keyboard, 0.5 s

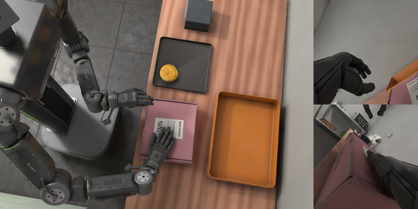R 11 1249 172, 16 93 33, 39 -36 84, 25, tips 46 87 62, 23 121 81, 4 130 85, -15 122 81, -33 103 72. L -27 1112 317, 85 53 4, -53 85 -3, 18, tips 13 -24 105, 20 -55 105, 5 -54 105, -9 -34 55, -18 -33 50. Base. Camera 1284, 0 96 27, 100 0 0

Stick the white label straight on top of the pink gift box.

R> a27 r20 w3 x1 ring 0 0 -1 L> d1 r11 w23 q5
